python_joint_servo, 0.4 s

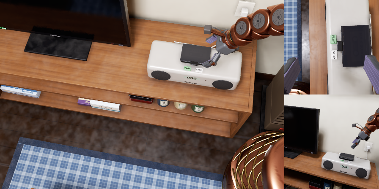R joints -4 7 8 28 20 9 114, 599 99 260, 37 37 -85, 71 -71 0, 96. Torso joints 315. Camera 186 600 1329, 35 -18 -92, -56 -83 -5
arm.servo_j([-0.073, 0.124, 0.138, 0.489, 0.354, 0.149, 1.985])
arm.gripper.move(0.096)
torso.move(0.315)

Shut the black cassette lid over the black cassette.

finish()
